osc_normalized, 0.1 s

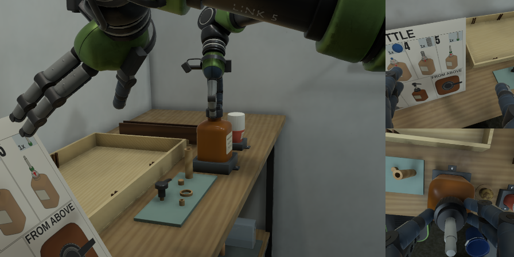R 546 -458 940, 1 0 -100, 12 -99 0, 41, tips 0 -30 145, 12 28 147, -12 29 147. L 594 143 1075, 62 -23 -75, -38 -93 -3, 126, tips 0 75 145, 12 -74 147, -12 -74 147. Base. Camera 313 616 1188, 25 -93 -26, -97 -26 -3

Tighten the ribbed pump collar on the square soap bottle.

[-0.002, -0.006, 0.004, 0.000, 0.003, -0.321, 0.62, 0.000, 0.025, -0.006, 0.000, -0.020, -0.006, 0.000, -0.021, 0.000, 0.000, 0.000, 0.000, 0.000, 0.000, 0.000, -1.00, 0.000, 0.000, 0.000, 0.000, 0.000, 0.000, 0.000, 0.000, 0.000, 0.000, 0.000, 0.000]
